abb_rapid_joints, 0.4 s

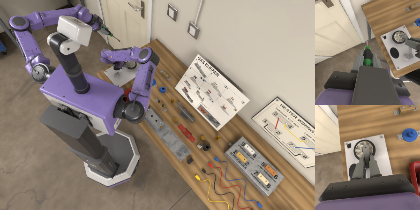R joints 104 -6 58 91 46 92 101, 491 41 84, 51 -27 -82, -46 -89 1, 17. L joints 120 58 53 98 102 51 131, 603 239 211, 40 -42 -82, -85 -50 -15, 25. Torso joints 819. Base. Camera -275 -451 1250, 44 13 -89, 40 -92 7
T_ROB_R: MoveAbsJ [103.8,-6.3,58.4,91.0,46.3,92.3,101.1], vmax, fine, tool0;
T_ROB_R: g_MoveTo 16.7;
T_ROB_L: MoveAbsJ [120.1,58.4,53.2,97.7,102.0,51.2,131.3], vmax, fine, tool0;
T_ROB_L: g_MoveTo 25.0;
Set_torso [818.9];
Set_base [0.0,0.0,0.0];

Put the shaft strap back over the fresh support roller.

T_ROB_R: MoveAbsJ [102.2,-7.3,57.9,88.4,45.9,91.2,100.7], vmax, fine, tool0;
T_ROB_R: g_MoveTo 6.6;
T_ROB_L: MoveAbsJ [120.1,58.5,53.2,97.8,102.0,51.1,131.3], vmax, fine, tool0;
T_ROB_L: g_MoveTo 9.0;
Set_base [-0.1,0.0,0.0];
